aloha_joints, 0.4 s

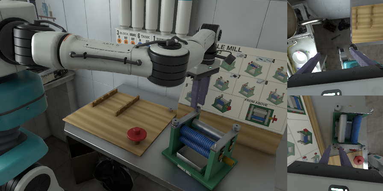R joints 78 76 -74 77 -94 93 114, 444 -555 187, 0 0 -100, -92 39 0, 34. L joints 132 55 -95 116 -54 105 -115, 331 230 406, 0 0 -100, 0 -100 0, 128. Torso joints 401. Base. Camera -250 -695 578, 77 42 -47, 49 -87 2
[2.311, 0.957, -1.663, 2.028, -0.951, 1.834, -2.005, 1.00, 1.358, 1.324, -1.297, 1.345, -1.640, 1.623, 1.984, 0.26, 0.401, 0.000, 0.000, 0.000]

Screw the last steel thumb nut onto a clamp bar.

[2.311, 0.957, -1.663, 2.027, -0.951, 1.834, -2.005, 1.00, 1.411, 1.338, -1.372, 1.605, -1.701, 1.556, 1.936, 0.29, 0.401, 0.000, 0.000, 0.000]
